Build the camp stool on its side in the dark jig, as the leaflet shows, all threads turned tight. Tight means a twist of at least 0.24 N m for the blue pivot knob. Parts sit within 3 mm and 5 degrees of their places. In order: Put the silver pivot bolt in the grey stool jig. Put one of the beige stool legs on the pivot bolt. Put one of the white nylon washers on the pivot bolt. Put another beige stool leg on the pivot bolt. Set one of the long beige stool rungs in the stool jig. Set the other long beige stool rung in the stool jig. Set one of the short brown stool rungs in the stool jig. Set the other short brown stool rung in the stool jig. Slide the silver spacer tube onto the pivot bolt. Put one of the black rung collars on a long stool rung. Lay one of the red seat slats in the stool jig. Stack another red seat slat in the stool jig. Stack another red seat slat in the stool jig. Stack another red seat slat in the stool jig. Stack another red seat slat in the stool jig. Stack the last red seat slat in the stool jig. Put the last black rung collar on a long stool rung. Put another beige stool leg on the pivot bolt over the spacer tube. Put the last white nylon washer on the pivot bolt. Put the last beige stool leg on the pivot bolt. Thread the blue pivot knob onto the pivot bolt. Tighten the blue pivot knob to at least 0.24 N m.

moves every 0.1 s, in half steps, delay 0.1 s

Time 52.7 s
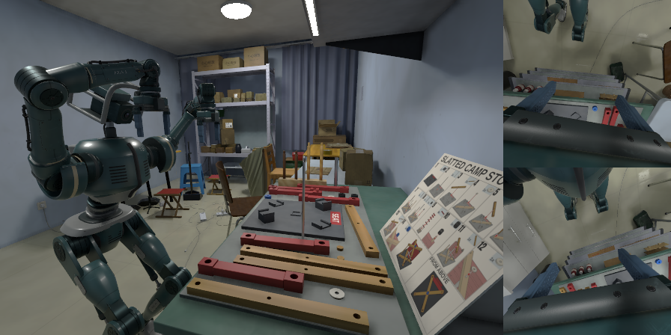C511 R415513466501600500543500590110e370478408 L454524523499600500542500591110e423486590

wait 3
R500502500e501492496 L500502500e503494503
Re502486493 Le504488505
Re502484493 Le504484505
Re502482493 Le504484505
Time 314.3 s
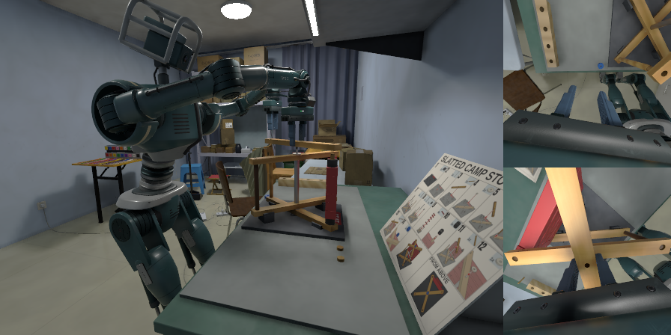C511 R540525465500600500415500448032e485475414 L526514537499600500447500415041e486483595

R500516500e502502501
R500516500e500500500
R500516500
R499522498
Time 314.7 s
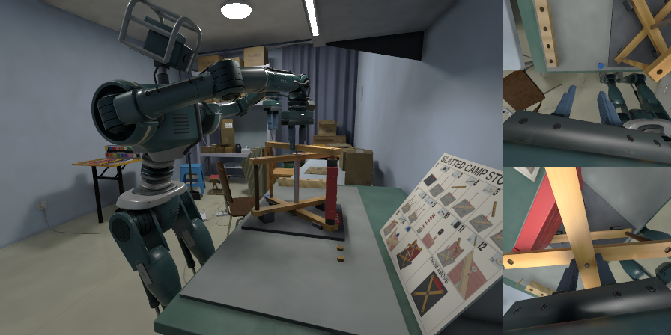C511 R540528465501600500415501448032e485475413 L525514537499600500447500415041e486483595

R500528500
R500530500
hold
hold
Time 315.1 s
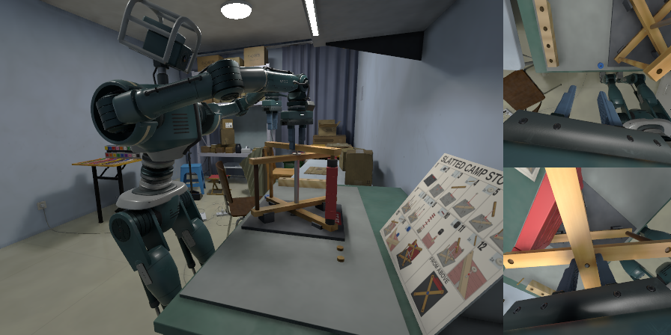C511 R540528465501600500415501448032e485476413 L525514537500600500447500415041e486483595

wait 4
R500512500
R500496500
R500490500
R498488501
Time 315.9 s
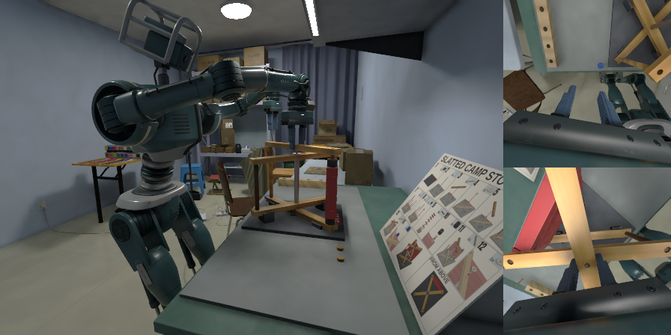C511 R540527465500600500415500448032e485476413 L526514537499600500447500415041e486484595

R498492501
hold
hold
hold
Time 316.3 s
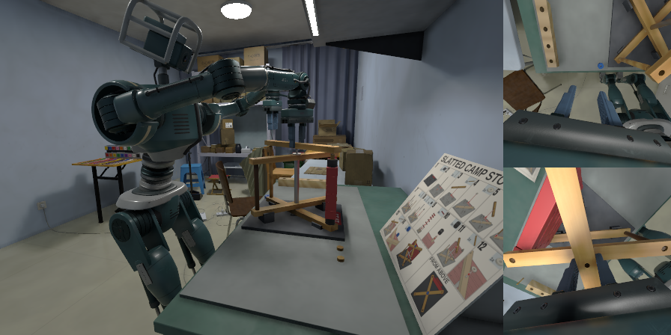C511 R540526465500600500415500448032e485475413 L526514537499600500447500415041e486484595

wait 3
R501502502
R501506502
R500512500
R502512499
R502514499
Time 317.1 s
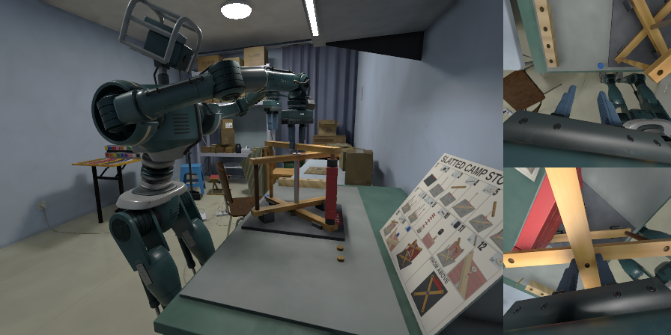C511 R540527465500600500415500448032e485476413 L526514537499600500447500415041e486484595

R500514500
R500514500
R500512500
hold
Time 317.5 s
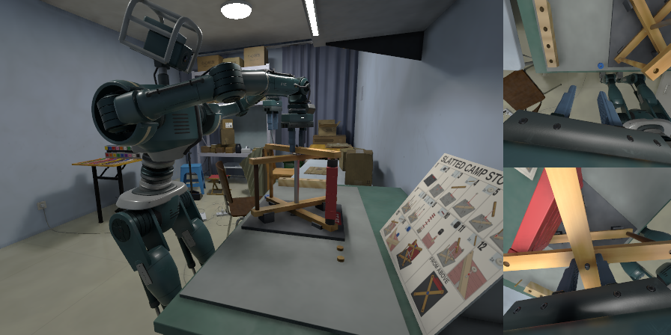C511 R540530465500600500415500448032e486477413 L526514537499600500447500415041e486484595

hold
hold
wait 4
R500502500500500500511
hold
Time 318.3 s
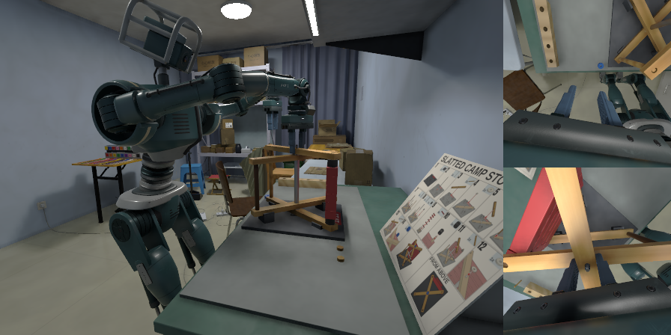C511 R540531465500600500415500448032e486478413 L526514537499600500447500415041e486484595

hold
hold
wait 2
R500490500 L499508498
R499480498 L499518496
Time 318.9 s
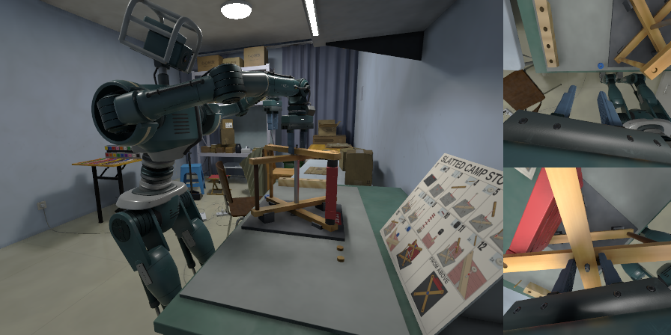C511 R540531465500600500415500448043e486478413 L526514537499600500447500415041e486484595

R496460495 L496538493
R492446488e491466492 L493556490
R481444470 L491576484500498500500
R467452451 L490592480
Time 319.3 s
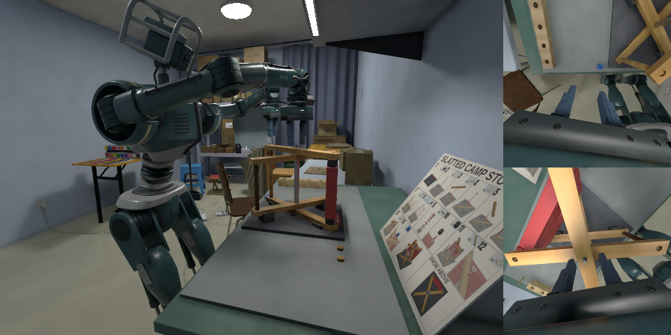C511 R539522463500600500415500448043e485474412 L525523535499600500447500415041e485485595

R453470432 L489600478500498500500
R445486418e465482400 L487604477500498500500
R438494410 L487604477500498500500
R436496408 L489604476500498500500e518506491
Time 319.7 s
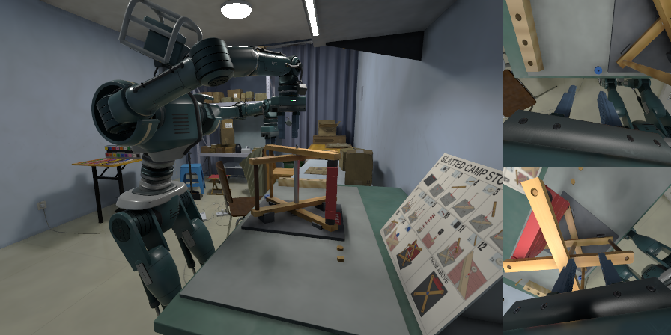C511 R529517448501600500415501448043e479468395 L522545530499600501448500414041e485489596

R436496408 L489604478e523504487
R437496406499500502500 L488604479498498499500e526508482
R437496406 L488602479498496499500
R435496406e426506419 L489598478
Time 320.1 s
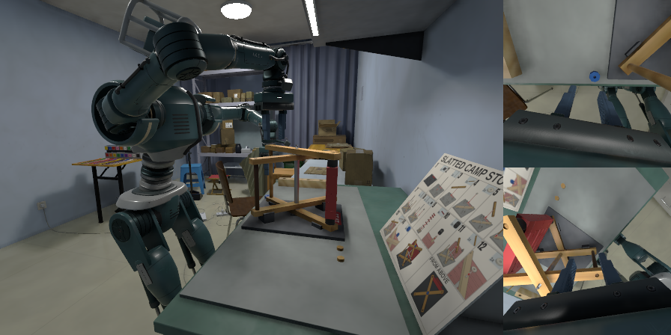C511 R516516429501600499415500448043e467468375 L519567526499600500450500414041e490491593

R436496408e422508425 L491582482
R435498406e418512432 L494566487
R437496406e413516438 L495544491500498500500
R438496408e411518445 L496528495
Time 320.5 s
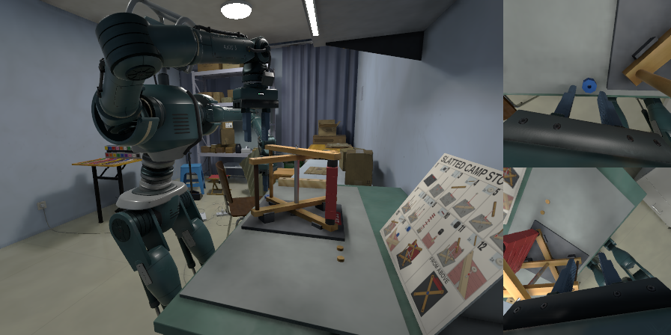C511 R502515409500600499415500448043e451470358 L517584522499600500451499413041e498494587

R439496412e411522453 L499512498
R439496414e412524461
R449496425
R460498441
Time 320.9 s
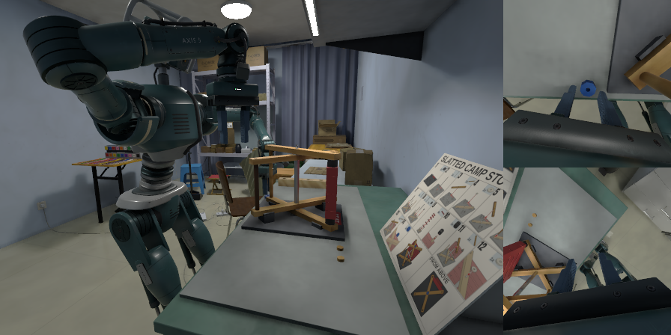C511 R489514390501600499415500448043e431475348 L517586522499600500451500413041e500495585

R474500462
R484500475
R493498490
hold
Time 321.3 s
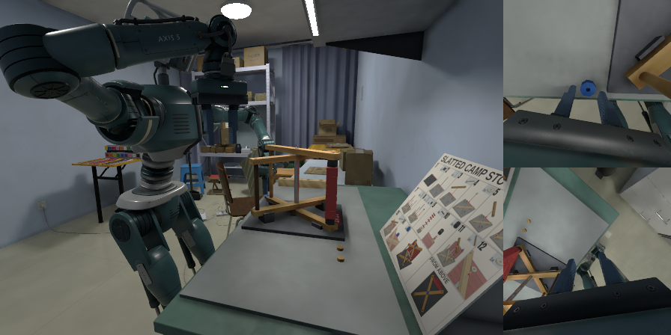C511 R484513382500600499415500448043e422478345 L517586522499600500451500413041e499495585

R500500500
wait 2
L500504500
L499512498500502500500
L499522498
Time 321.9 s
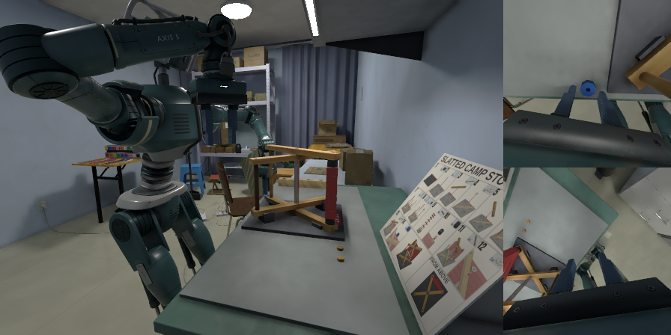C511 R484513382500600499415499448043e421478345 L517586522499600500451500413041e499495585

L501526498
L500522500
L500516500e500512500
Le497512503
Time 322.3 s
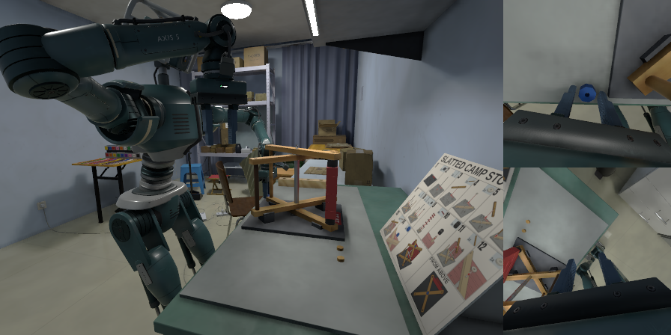C511 R484513382500600499415499448043e421478345 L517591522499600500450500413041e501497584

hold
hold
hold
L500500500500500500460
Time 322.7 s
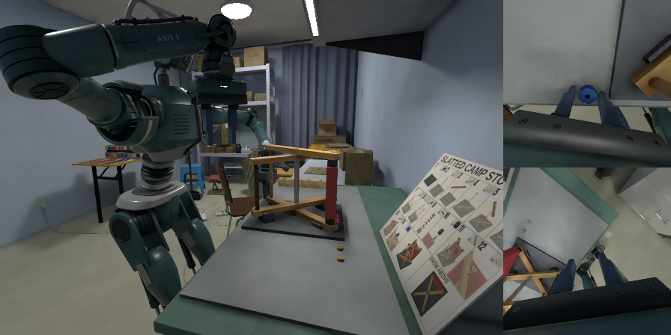C511 R484513382500600499415499448043e422478345 L517592522499600500450500413041e501498584

hold
hold
hold
hold
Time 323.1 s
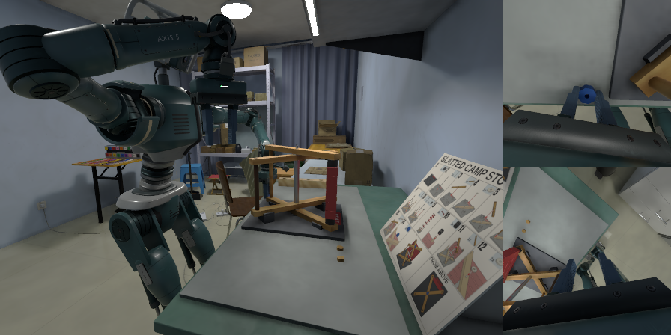C511 R484513382500600499415499448043e422478345 L517592522499600500450499413028e501498584

hold
L500490500
L500478500
L502460499
L502444499
L504422499500498500500
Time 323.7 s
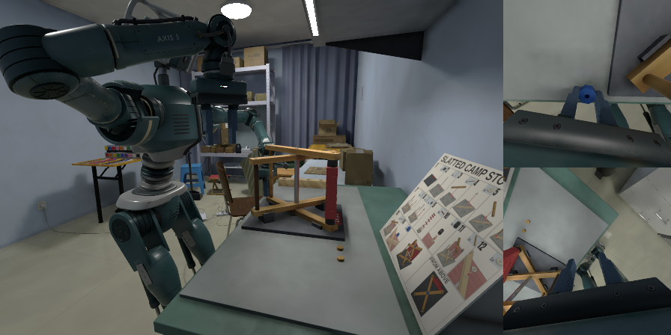C511 R484513382500600499415499448043e422478345 L517588522499600500450500413028e499497585

L503406497
L503396497500498500500e481470514
L505394496
L505392496501496502500
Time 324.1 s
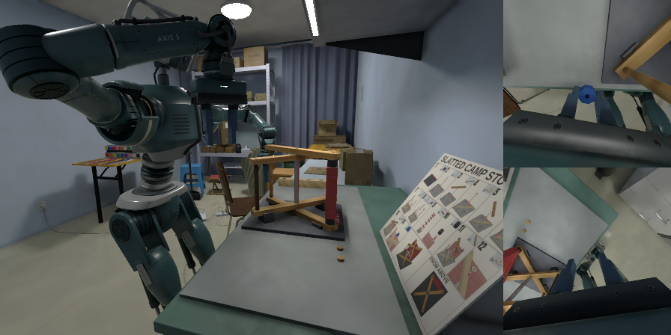C511 R484513382500600499415499448043e421478345 L518569521499600500452499413028e495492589

L505394496501496502500
L512402492500494500500
L521418486500490500500
L540438472501482502500e532466468
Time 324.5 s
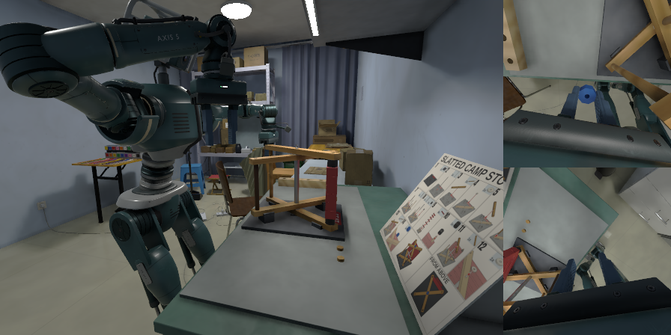C511 R484513382500600499415499448043e421478345 L520546520499600500454499411028e493487590

L559452458500472500500e546464451
L573460450502466499500e553462439
L576466445500464500500
L574466439500462500500
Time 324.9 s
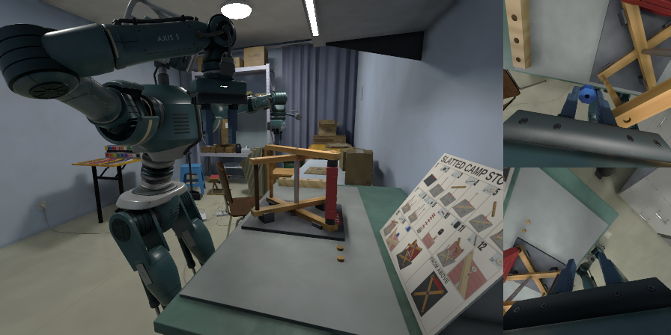C511 R484513382500600499415499448043e422478345 L531535512498600500471500404028e502480581

L564466435499462498500
L544466429499462498500
L523466420499462498500
L503466412499462498500
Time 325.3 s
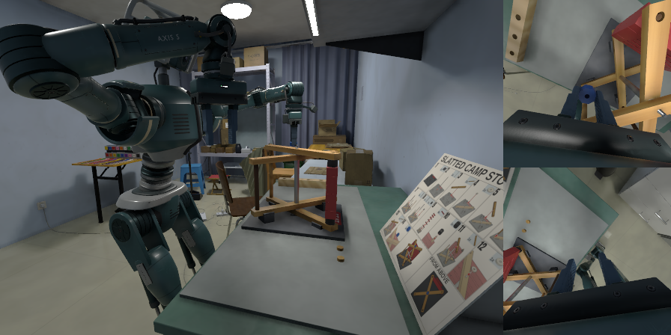C511 R484513382500600499415499448043e422478345 L544528498498600500499500400028e511474566

L492468407500462500500
L483470407500462500500e515468423
L482476411500464500500e510470426
L484488425499470498500e508480435
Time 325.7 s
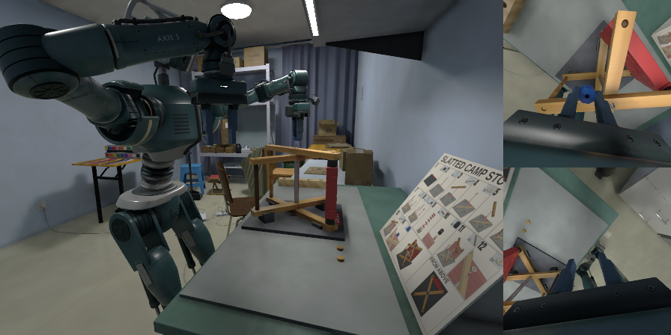C511 R484513382500600499415499448043e422478345 L543521479499600500527501404028e516468549

L489500441498476501500e506492450
L492506459498484501500
L495506476500490500500
L497504488
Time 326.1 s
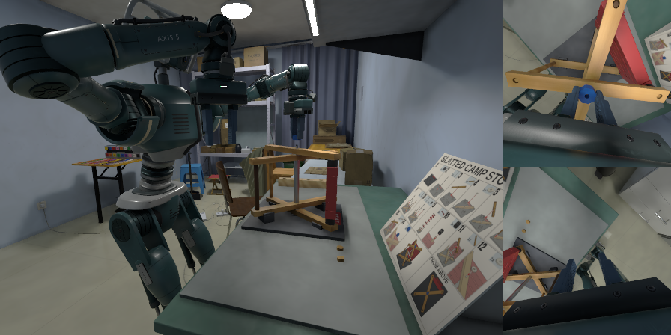C511 R484513382500600499415499448043e422478345 L541520466499600500544500410028e518465538

hold
hold
hold
hold
L500504500
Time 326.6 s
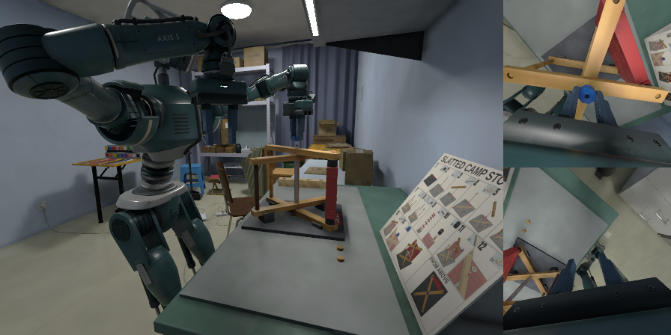C511 R484513382500600499415499448043e421478345 L540521464499600500546500411028e518465536

L499512498
L499516498
L499516498
L499514498
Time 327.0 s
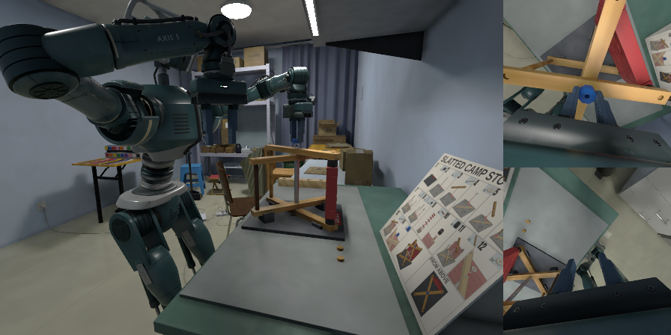C511 R484513382500600499415499448043e421478345 L540523464499600500545500411028e518466536

L500514500
L502514499
L502512499
hold
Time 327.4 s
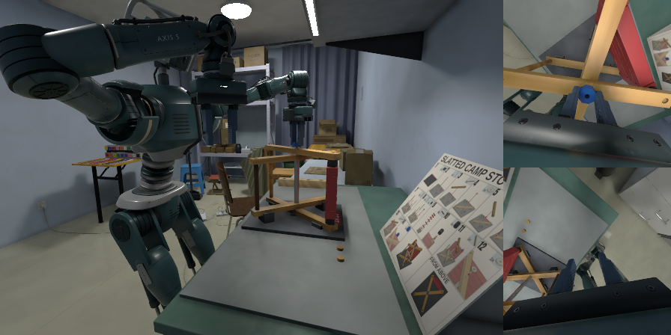C511 R484513382500600499415499448043e421478345 L540526464499600500545500411028e519467536

hold
hold
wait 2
L501504502500526500500
L501504502500558500500
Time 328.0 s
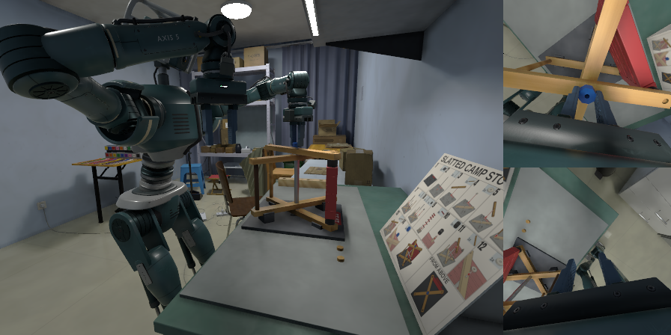C511 R484513382500600499415499448043e421478345 L540526464499600500544500410028e519467536

L500504500500586500500
L500504500500602500500
L500502500500612500500
L500502500500614500500e503512503
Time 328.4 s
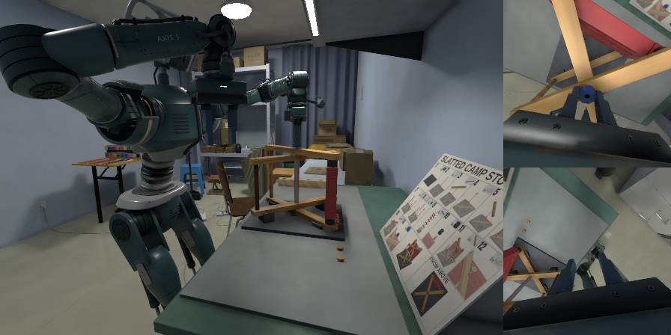C511 R484513382500600499415499448043e421478345 L540526464499600500482500402028e520470536

L500502500499616498500
L500502500498614499500
L502502499498614501500
L502502499500614500500
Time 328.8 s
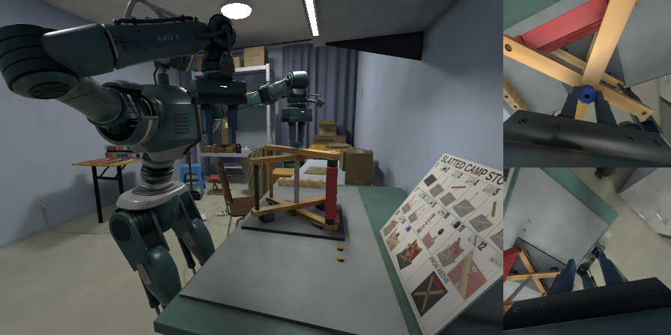C511 R484513382500600499415499448043e421478345 L540526464499600500415499447028e521473537

L500502500498614499500e502508501
L500502500498614499500
L502502499498612501500
L501502498498614501500
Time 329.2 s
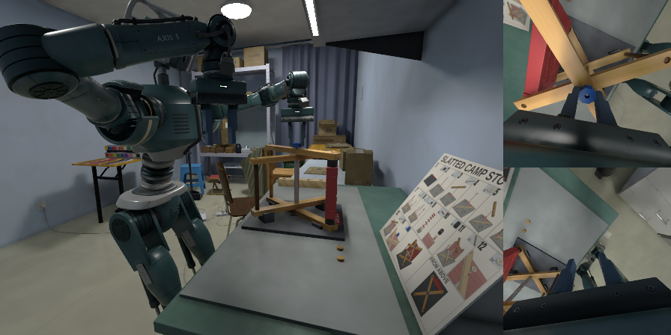C511 R484513382500600499415499448043e421478345 L540526464499600500404499527028e521475537

L499502498498612501500
L499502498498614501500
L500502500498614501500e502506499
L500502500498614501500
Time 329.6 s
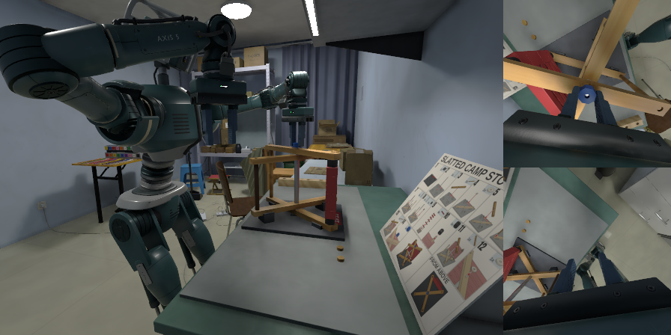C511 R484513382500600499415499448043e421478345 L540526464499600500454499589028e522478536

L500502500498614501500
L499502498498612501500
L499502498498614501500
L500502500500610500500
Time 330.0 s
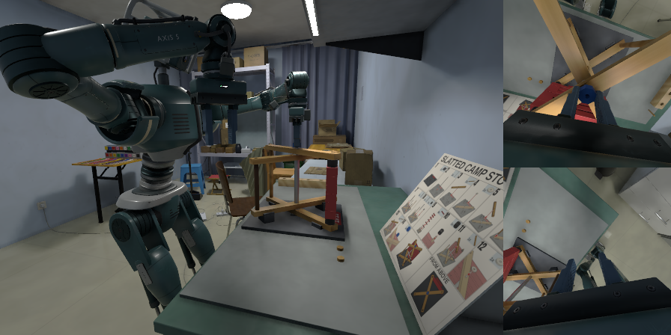C511 R484513382500600499415499448043e421478345 L540526464499600500533500594028e522480536

L500502500500596500500
L500502500500574500500e500500500
L500502500500542500500
hold
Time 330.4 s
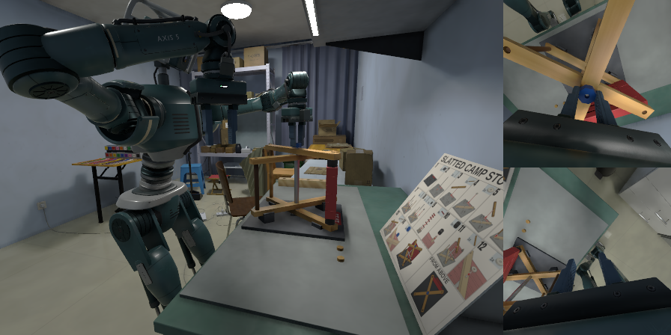C511 R484513382500600499415499448043e421478345 L540526464500600500583500556028e522481536

hold
hold
L500502500501500502510
hold
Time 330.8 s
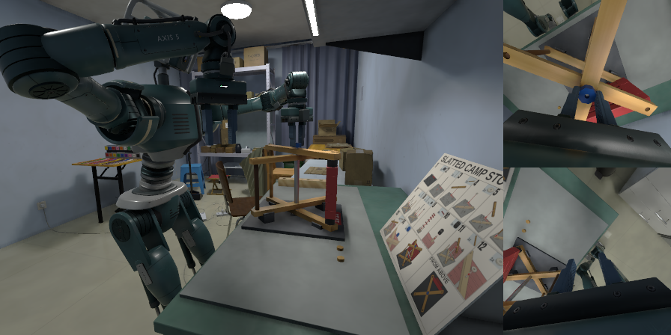C511 R484513382500600499415499448043e421478345 L540526464500600500584500554029e522481536

hold
hold
L500498500500484500500
L500498500500458500500
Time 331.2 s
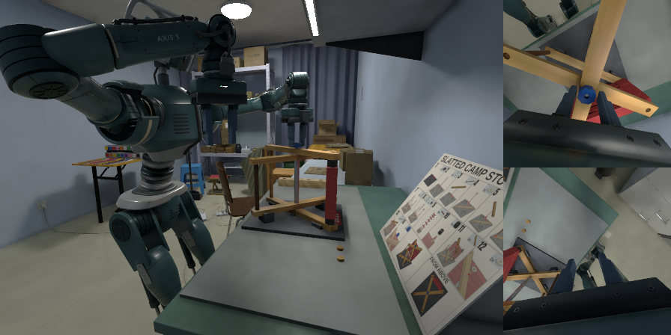C511 R484513382500600499415499448043e421478345 L540527464499600500584501555038e522481536

L500500500500428500500
L500500500500404500500
L500500500500392500500
L500500500500388500500
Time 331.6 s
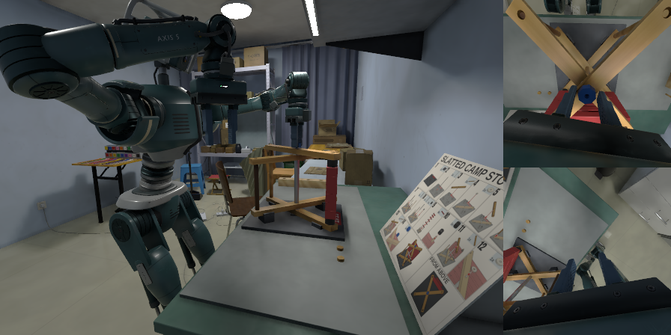C511 R484513382500600499415499448043e421478345 L540526464499600500541501591038e522480536

L500500500500384500500e497486503
L500500500500386500500
L500500500500386500500
L500500500500386500500
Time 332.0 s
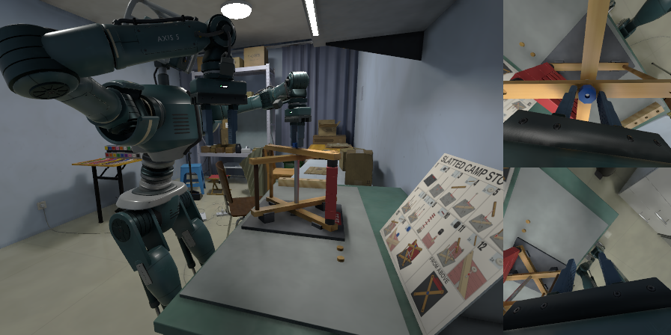C511 R484513382500600499415499448043e422478345 L540526464499600500460500592038e522478537

L500500500500386500500
L500500500500386500500
L500500500501386502500e496486501
L500500500501386502500
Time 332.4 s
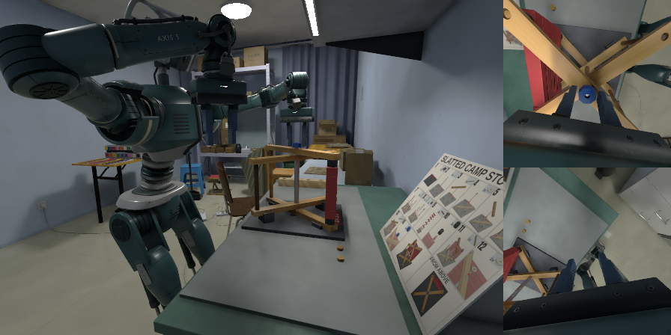C511 R484513382500600499415499448043e422478345 L540526464499600500406499533038e522477537

L500500500500384500500
L500500500500386500500
L500500500500386500500
L500500500500386500500
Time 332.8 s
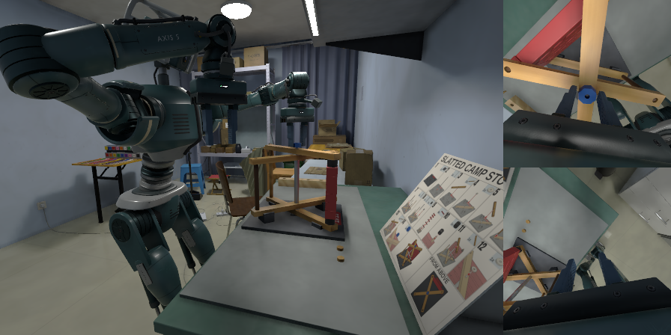C511 R484513382500600499415499448043e422478345 L540527464499600500412499452038e521474537

L500500500500386500500e495480497
L500500500500386500500
L500500500500386500500
L500500500501386502500
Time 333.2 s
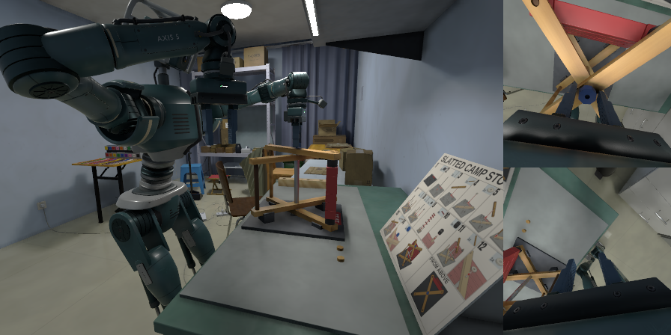C511 R484513382500600499415499448043e422478345 L540526464499600499477499403038e520471537

L500500500501386502500
L500500500500386500500
L500500500500384500500
L500500500501386502500e493478496
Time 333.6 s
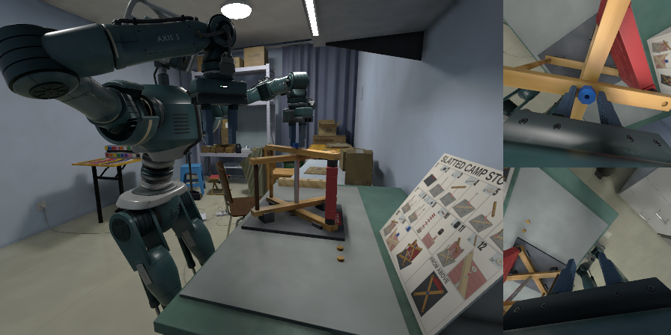C511 R484513382500600499415499448043e422478345 L540527464499600499557500418038e519468536

L500500500501396502500
L500500500500414500500
L500500500502442499500
L500500500500472500500
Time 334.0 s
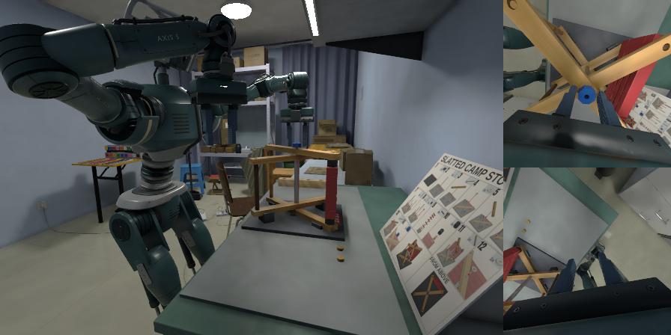C511 R484513382500600499415499448043e421478345 L540527464499600499596501473038e518464536

hold
L500500500
L500500500500502500461
hold
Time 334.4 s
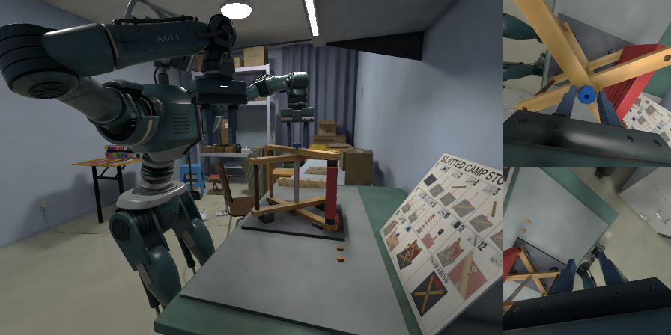C511 R484513382500600499415499448043e421478345 L540527464499600499598501479038e517464536

L500500500
hold
hold
hold
L500500500500516500500
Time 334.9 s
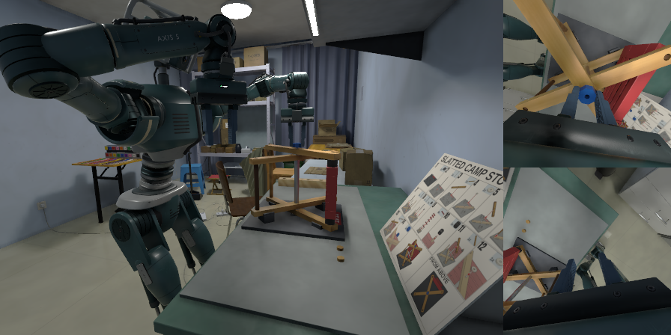C511 R484513382500600499415499448043e421478345 L540527464499600499598501479028e517464536

L500500500500544500500
L500500500500574500500
L500500500500596500500
L500500500500610500500
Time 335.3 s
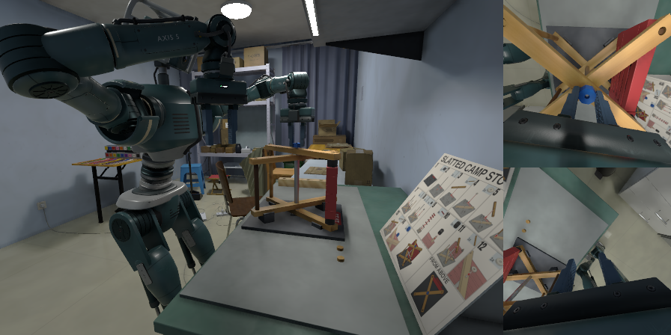C511 R484513382500600499415499448043e421478345 L540527464499600500583501444028e518465536

L500500500500616500500
L500498500499616498500
L500498500499614498500e502510501
L500498500499614498500
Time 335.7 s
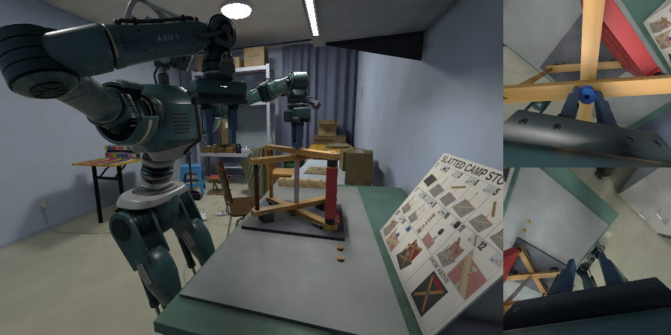C511 R484513382500600499415499448043e421478345 L540527464499600500514500401028e520469536

L502498499499614498500
L502498499499614498500
L502498499498616499500
L500498500498616499500e503508503
